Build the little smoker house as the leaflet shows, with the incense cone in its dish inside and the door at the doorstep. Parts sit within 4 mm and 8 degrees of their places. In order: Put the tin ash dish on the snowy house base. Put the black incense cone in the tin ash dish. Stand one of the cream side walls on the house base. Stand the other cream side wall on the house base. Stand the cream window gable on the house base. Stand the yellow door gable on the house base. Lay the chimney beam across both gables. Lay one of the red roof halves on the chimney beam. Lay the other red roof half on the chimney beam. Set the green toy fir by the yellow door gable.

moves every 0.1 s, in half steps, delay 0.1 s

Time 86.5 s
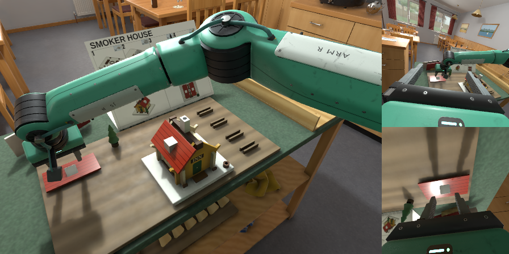C539 R418613350479593531418500443048e518537351 L435549277477506597597492524110e440570135

R501518502
R498534505
R498536505
R497524508
R500514504
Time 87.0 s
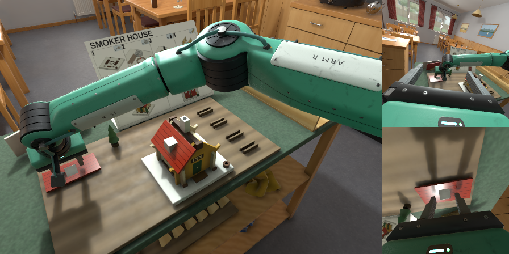C539 R417620351479593531418500443048e517541350 L435549278477506597597492524110e440570135

hold
hold
R504498500500500500471
hold
hold
R502498499
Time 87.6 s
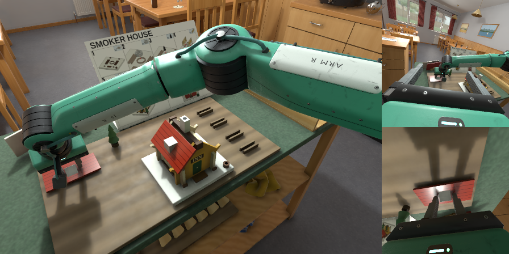C539 R417621352479593531418500443027e517542350 L435549278477506597597492524110e440570135

R502494499
R506476499496506502500
R514454502493512503500
R531436505488520503500
R550428508484526503500
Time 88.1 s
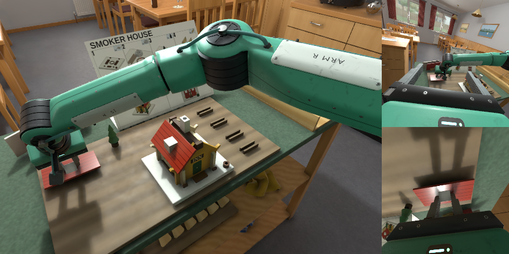C539 R418617352479593529416498446027e518539351 L435549278477506597597492524110e440570135

R562426511481532502500e548448546
R569430510481532502500
R573432510481532502500
R574436512481532502500
R577438513479534503500
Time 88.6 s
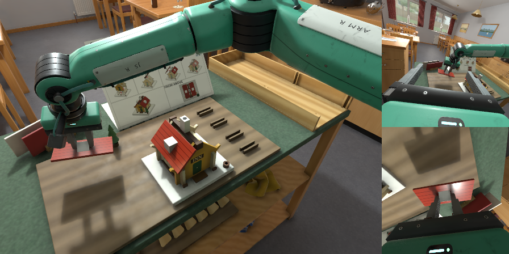C539 R433599354483597520405489472027e532526364 L435549278477506597597492524110e440570135

R578440512479534503500
R581442513479532503500
R581446513481532502500
R581448513481532502500
R584450514479534503500
